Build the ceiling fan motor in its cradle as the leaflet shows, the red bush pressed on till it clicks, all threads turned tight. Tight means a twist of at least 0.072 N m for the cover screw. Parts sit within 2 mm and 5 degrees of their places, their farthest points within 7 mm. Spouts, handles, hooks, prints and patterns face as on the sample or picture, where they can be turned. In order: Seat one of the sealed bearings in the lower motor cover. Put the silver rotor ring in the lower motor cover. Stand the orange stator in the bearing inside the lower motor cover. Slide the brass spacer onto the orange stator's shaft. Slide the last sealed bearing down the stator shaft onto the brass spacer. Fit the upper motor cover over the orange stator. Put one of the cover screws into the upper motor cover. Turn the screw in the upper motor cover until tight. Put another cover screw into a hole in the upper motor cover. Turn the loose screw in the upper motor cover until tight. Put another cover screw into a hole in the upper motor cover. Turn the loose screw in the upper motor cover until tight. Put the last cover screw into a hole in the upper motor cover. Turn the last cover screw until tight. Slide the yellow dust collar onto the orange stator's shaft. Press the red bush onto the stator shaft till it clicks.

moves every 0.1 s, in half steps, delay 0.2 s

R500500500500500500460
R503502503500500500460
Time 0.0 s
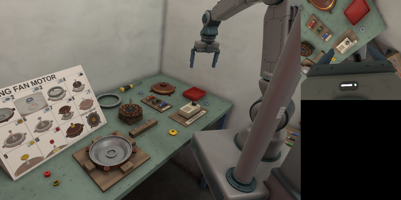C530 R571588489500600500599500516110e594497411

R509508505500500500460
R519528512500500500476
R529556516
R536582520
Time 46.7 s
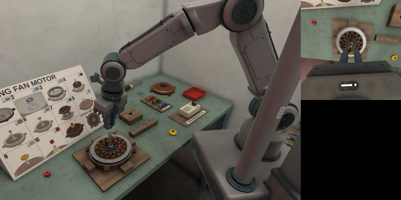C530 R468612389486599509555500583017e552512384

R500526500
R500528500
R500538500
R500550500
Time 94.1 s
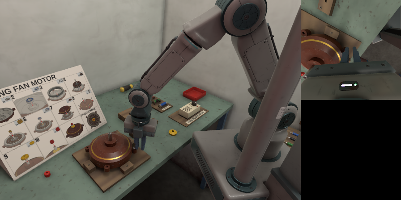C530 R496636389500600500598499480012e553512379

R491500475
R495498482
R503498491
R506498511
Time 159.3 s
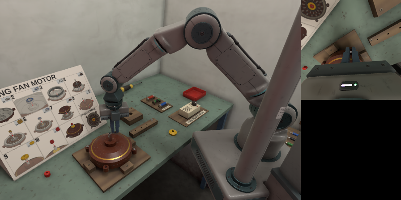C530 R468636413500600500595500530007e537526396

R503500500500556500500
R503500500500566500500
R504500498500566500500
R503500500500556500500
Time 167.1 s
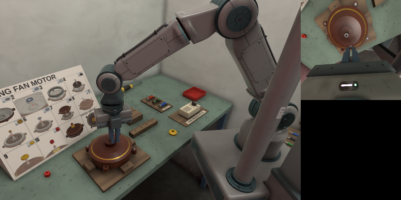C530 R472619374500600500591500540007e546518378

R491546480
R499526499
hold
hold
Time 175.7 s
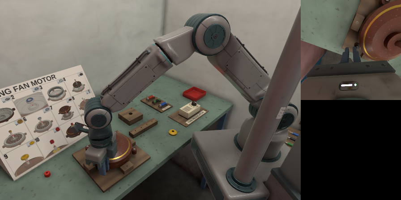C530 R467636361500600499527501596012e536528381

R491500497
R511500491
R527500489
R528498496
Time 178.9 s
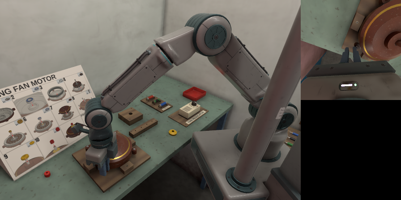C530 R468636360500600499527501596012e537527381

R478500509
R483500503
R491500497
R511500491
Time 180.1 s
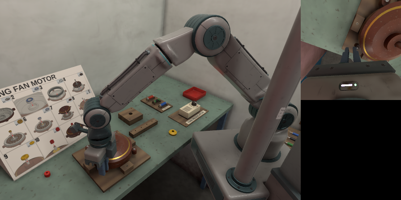C530 R466636361500600499527501596012e536528381

R491500497
R511500491
R527500489
R527498495
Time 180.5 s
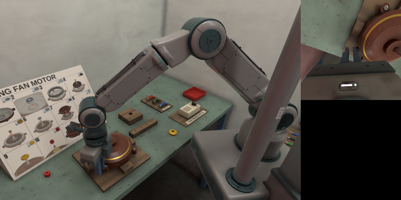C530 R465636361500600500527500596012e535529381

R514498502
R499500507
R486500509
R479500511
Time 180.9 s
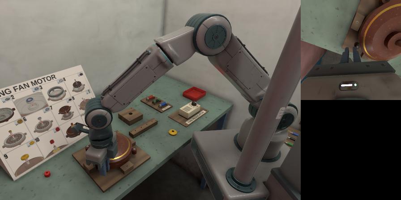C530 R468636360500600499527500596012e537527381

R478502509
R483500503
R489500498
hold
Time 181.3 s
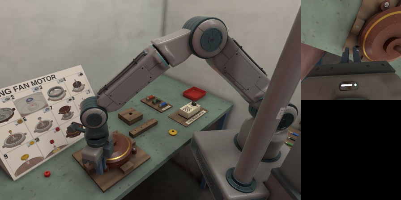C530 R464636361500600499527500596012e535529381

R500500497
hold
hold
R515500495
R529500492
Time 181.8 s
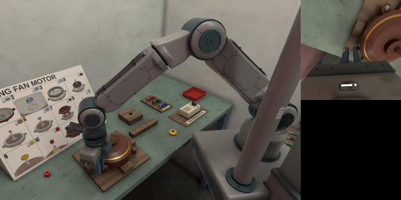C530 R464636361500600500527500596012e534530381

R528498496
R514498505
R497500509
R486500509
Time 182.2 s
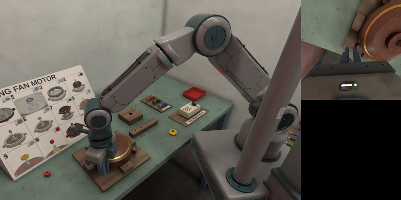C530 R468636360500600500527500596012e537527381

R479500511
R478500509
R483500503
R493500496501500501500
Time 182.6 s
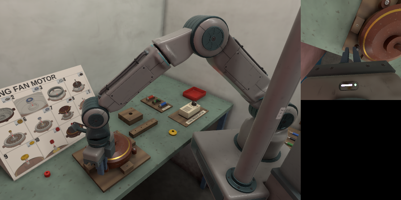C530 R465636361500600499527501596012e535529381

R511500491
R527500489
R527498498
R516498504
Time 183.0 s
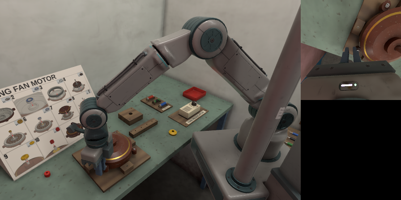C530 R466636360500600500527500596012e536528380

R497500509
R486502509
R479502511
R478500509
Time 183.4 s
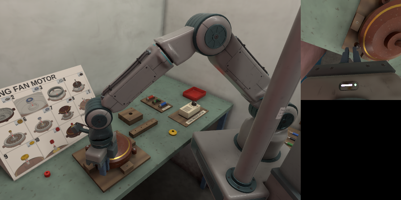C530 R467636361500600500527500596012e536527381

R483500503
R491500497
R511500491
R527500489
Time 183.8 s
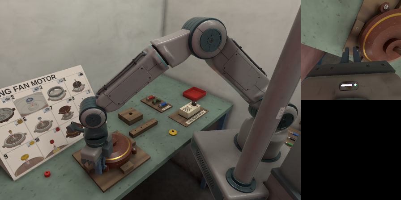C530 R464636361500600500527500596012e535529381

R525498496
R514498505
R499500510
R487500507
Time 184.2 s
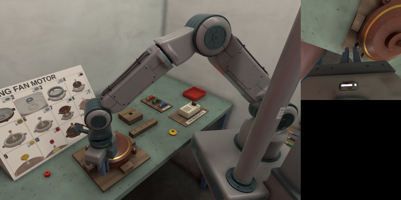C530 R468636361500600500527500596012e537527381

R479500511
R476502511
R483500503
R493500496
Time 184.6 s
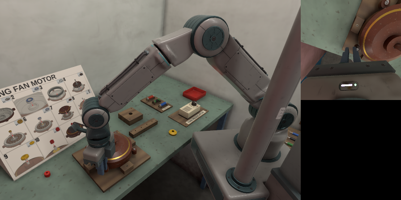C530 R465636361500600500527500596012e535529381

R511500491
R527500489
R525498496
R516498504
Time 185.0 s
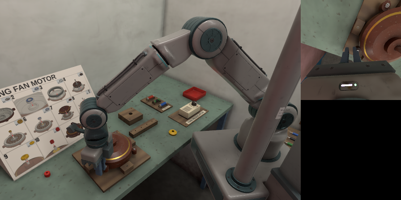C530 R466636360500600500527500596012e536528381

R499500510
R486500509
R479500511
R476502511
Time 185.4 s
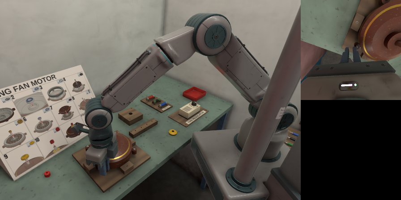C530 R467636361500600500527500596012e536527381

R483500503
R490500496
hold
hold
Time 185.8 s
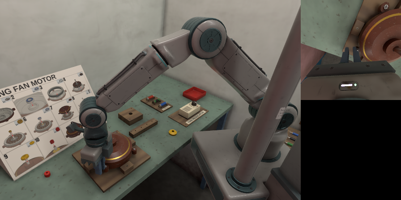C530 R464636361500600500527500596012e535529381

R500500500
hold
R501500499
R514500497
R528500493500502500500
R527498498
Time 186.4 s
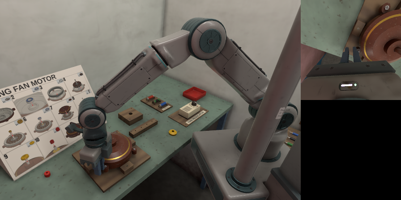C530 R464636361500600500527500596012e535529381

R514498505
R498500511
R486500509
R478500512
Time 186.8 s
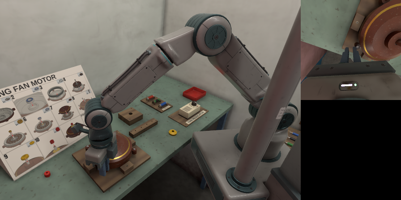C530 R468636361500600500528500596012e537527381

R476500511
R483500503
R490500496
R504500493
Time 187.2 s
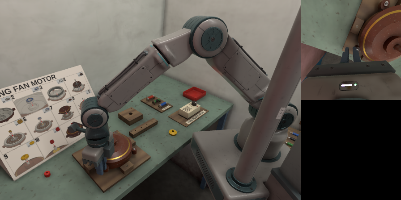C530 R465636361500600500527500596012e535529381

R514500494
R516500501
R510498507
R502498507
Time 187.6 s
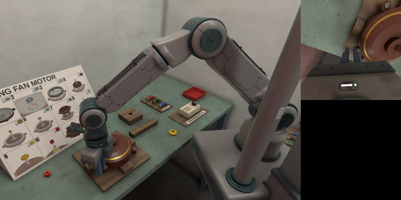C530 R466636361500600500528500596012e535528381

R495498506
R489500509
R486500509
R489500503
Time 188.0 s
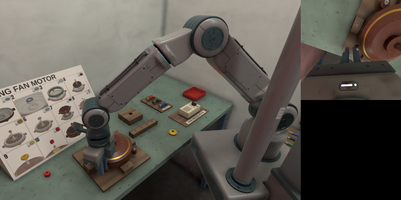C530 R466636361500600500527500596012e535529381

R491500497
R496500493
hold
hold
